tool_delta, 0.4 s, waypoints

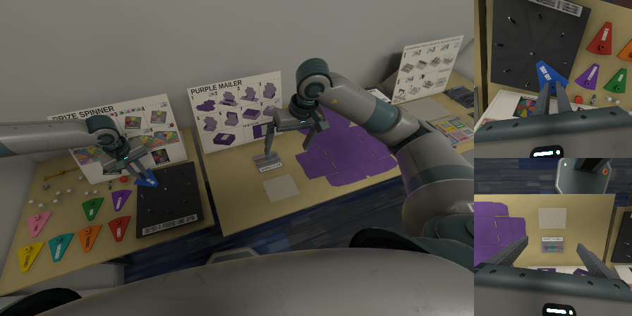R 171 499 370, 0 100 0, -99 0 -17, 128. L -375 632 335, -1 100 -1, -78 -1 -63, 16. Base. Camera 1518, 0 83 55, 100 0 0

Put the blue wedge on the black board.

R501500500 L503492501501500499485
